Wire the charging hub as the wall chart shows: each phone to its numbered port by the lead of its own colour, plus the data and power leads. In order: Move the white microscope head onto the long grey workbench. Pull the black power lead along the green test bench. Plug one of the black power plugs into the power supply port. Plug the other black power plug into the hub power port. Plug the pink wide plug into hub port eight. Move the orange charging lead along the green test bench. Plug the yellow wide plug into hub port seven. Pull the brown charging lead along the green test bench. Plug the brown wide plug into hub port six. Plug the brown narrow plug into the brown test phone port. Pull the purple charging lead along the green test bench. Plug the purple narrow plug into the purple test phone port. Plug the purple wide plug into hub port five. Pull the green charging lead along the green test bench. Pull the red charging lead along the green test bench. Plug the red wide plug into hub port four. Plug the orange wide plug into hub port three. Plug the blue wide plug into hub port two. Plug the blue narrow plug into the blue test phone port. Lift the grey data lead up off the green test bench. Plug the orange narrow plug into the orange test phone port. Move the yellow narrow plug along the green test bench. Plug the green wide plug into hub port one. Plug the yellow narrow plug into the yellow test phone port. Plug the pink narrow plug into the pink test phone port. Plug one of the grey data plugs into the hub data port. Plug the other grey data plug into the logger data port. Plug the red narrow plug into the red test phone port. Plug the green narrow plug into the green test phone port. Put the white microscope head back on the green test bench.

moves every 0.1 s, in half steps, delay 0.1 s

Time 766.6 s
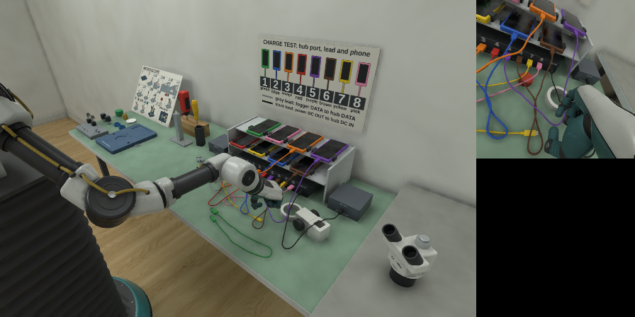C532 R515655424492599513587500549008t517530607i518564608m507543574r490540566l478539560e426598369

R497534499499458498500
R496526501499472498500
R494510502499488498500
R494498499
hold
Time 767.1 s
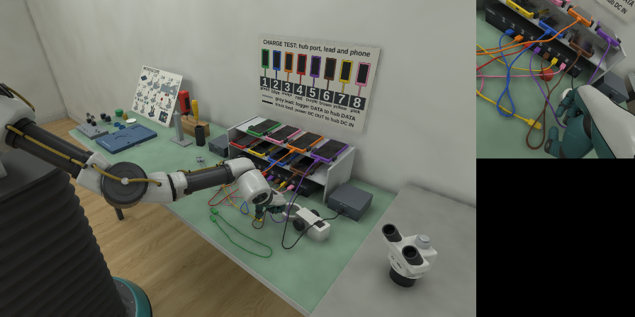C532 R516663424489599510567500574008t517530607i518564608m507543574r490540566l478539560e430596379

hold
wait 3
R496494501
hold
hold
R483506511500498500500i500499500
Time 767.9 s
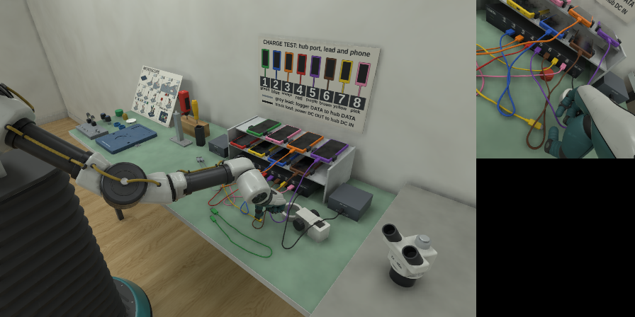C532 R515662424490599510567500574008t517530607i518564608m507543574r490540566l478539560e430596379

R471518524t500503499i500497499m500500499r500500499l500500499
R462528530500498500500t500501500i500499500m499500500r499500500l501500500
R462532530t501504498i501497498m500500499r500500499l501500499
R473534521500498500500t500499500i500500501m500500501r500501500l500500501
R487528509t500501499i500497499m500501500l500500499
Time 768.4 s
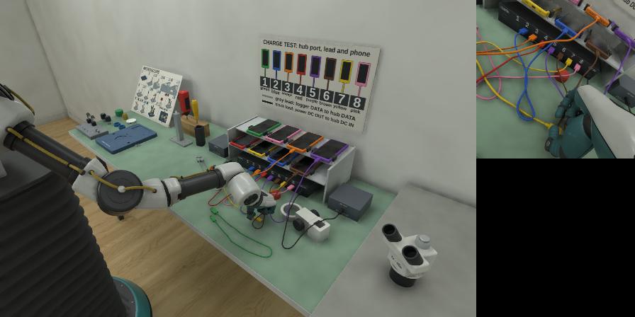C532 R508670430489599509566500575004t518533606i518561607m506543573r490540566l479539559e426601379

R494522502t500504498i500495498m500500497r500500497l500500498
R496514501t500500501i500501500m500500501r500500501l500500501
R496504501r500500501l500500501
Rm500500502
Rt500503501i500496501
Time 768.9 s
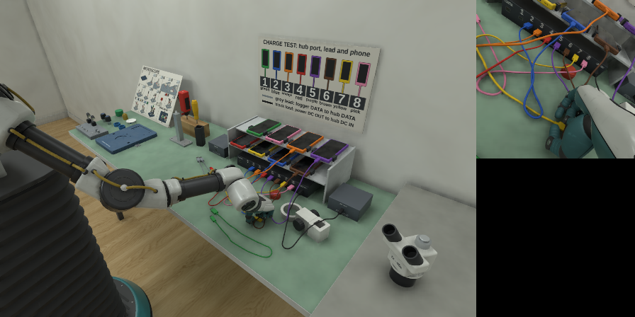C532 R508675431489599509566500575003t518534606i518561607m506543574r490540566l479539559e425603383

Ri500496501
Rt500504500i501495500
Ri501495500
Ri501495500
Rt500501500i500496500
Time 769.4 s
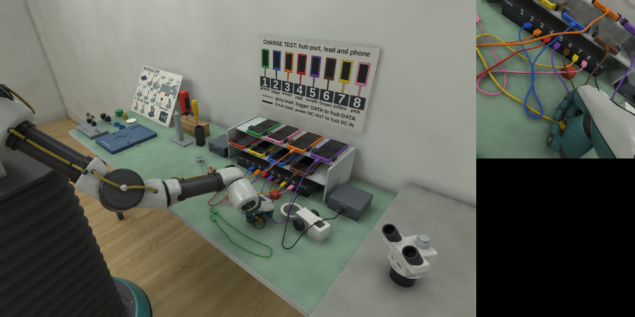C532 R508675431489599509566500575000t518538606i519555608m507543574r490540566l479539559e425603383

Rt500499499i500498499
Rt500503498i500496498m500500498r500500499l500500499
Rr500500498l500500498
R494490499m500500497r500500497
R490482499500502500500l501501498
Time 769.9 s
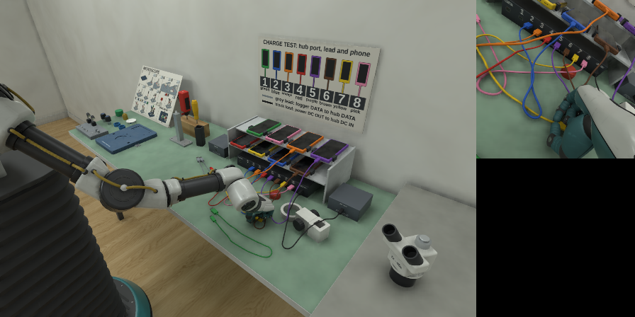C532 R508675431489599509566500575000t518538606i519553607m507543572r490540564l478539558e425603383

R478480500499510498500
R461484499500518500500m500500499
R456484498500526500500
R457480497500532500500
R461480499500534500500
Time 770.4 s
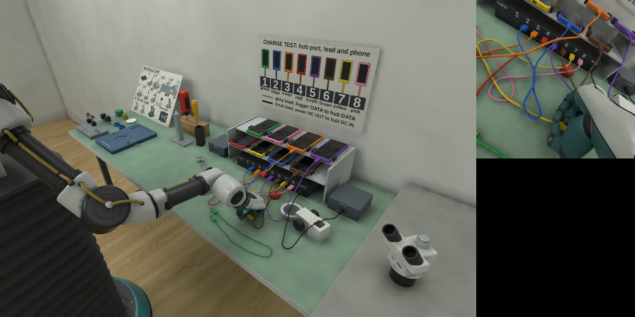C532 R500671431491599510577500564000t518538606i519553608m507543570r490540563l479540556e420606371

R466480499500534500500
R468480499501536502500
R471482500501536502500
R475482502500534500500
R475482502500534500500
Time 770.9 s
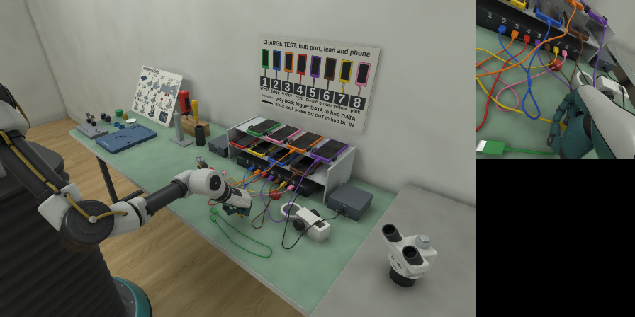C532 R492666430495599513593500536000t518538606i519553608m507543570r490540563l479540556e412609361

R475482502500534500500
R478484503500532500500
R485488503500520500500
hold
hold
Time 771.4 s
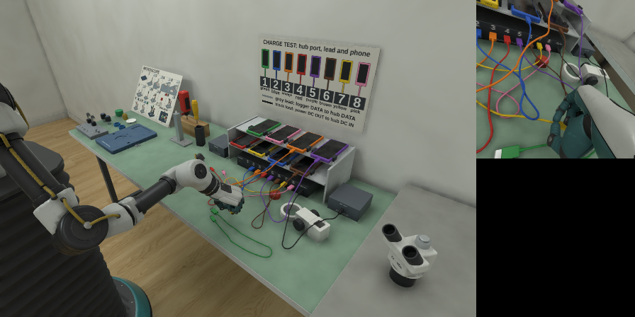C532 R487663431499599514599500512000t518538606i519553608m507543570r490540563l479540556e408613362

hold
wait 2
R498498501
R499498503
hold
hold
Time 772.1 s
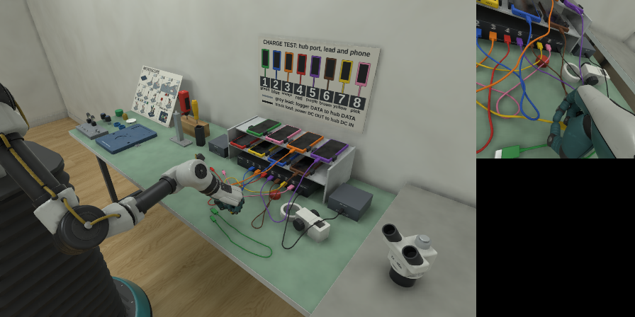C532 R488663431498599514599500513000t517538606i519553608m507543570r490540563l479540556e408613362

hold
R484496498504516499500
R472496497507532500500
R465494497509538499500
R464494500509538499500
R465494502507536500500
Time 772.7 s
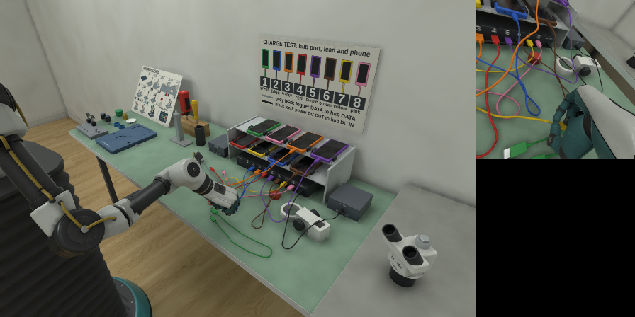C532 R483663431501598518600500494000t517538605i519553608m507543570r490540563l479540556e404616362

R466494506506536498500
R467494512504538499500
R468494517504538499500
R471494524502538499500
R472494526500538500500
